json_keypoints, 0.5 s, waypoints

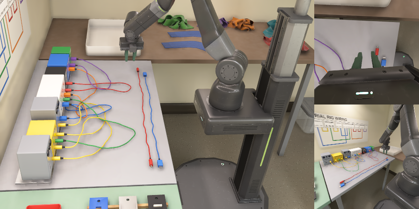R 466 -338 876, 4 -26 -96, -99 -14 0, 27. Base. Camera 564 1259 1689, -13 -82 -56, -99 11 6
{"arm": {"points": [460.8, -306.1, 991.5, 488.7, -334.4, 875.8, 442.3, -340.7, 875.7]}, "base": [0.0, 0.0, 0.000]}

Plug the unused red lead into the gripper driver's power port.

{"arm": {"points": [424.2, -307.1, 971.4, 447.5, -337.7, 855.4, 400.7, -338.0, 855.5]}, "base": [-0.1, 0.0, 0.000]}
